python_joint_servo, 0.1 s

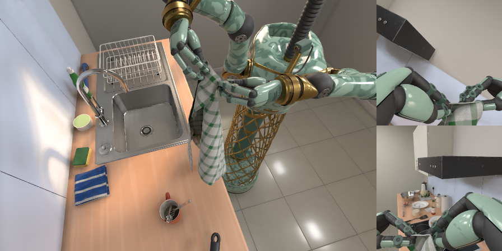R joints 159 -4 -81 62 95 -102 -13, 391 -257 1513, 35 68 -64, 94 -28 21, 0, tips 7 31 105, 17 35 103, 3 43 106. L joints 129 -1 87 64 122 10 -98, 400 -217 1492, -22 -97 -9, -95 23 -21, 0, tips 13 -35 105, 17 -41 105, 3 -37 105. Torso joints 835. Camera 691 -212 1771, -54 -16 -83, -22 98 -4
right.servo_j([2.771, -0.074, -1.406, 1.078, 1.656, -1.780, -0.231])
right.gripper.move(0.000)
right.move_thumb(0.007, 0.031, 0.105)
right.move_index(0.017, 0.035, 0.103)
right.move_middle(0.003, 0.043, 0.106)
left.servo_j([2.248, -0.013, 1.513, 1.108, 2.123, 0.173, -1.710])
left.gripper.move(0.000)
left.move_thumb(0.013, -0.035, 0.105)
left.move_index(0.017, -0.041, 0.105)
left.move_middle(0.003, -0.037, 0.105)
torso.move(0.835)

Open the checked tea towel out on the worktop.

right.servo_j([2.772, -0.071, -1.407, 1.074, 1.655, -1.781, -0.230])
right.move_thumb(0.014, 0.044, 0.099)
right.move_index(0.017, 0.038, 0.102)
right.move_middle(0.004, 0.044, 0.104)
left.servo_j([2.247, -0.010, 1.514, 1.111, 2.122, 0.173, -1.710])
left.move_thumb(0.015, -0.055, 0.095)
left.move_index(0.016, -0.025, 0.097)
left.move_middle(0.005, -0.031, 0.102)
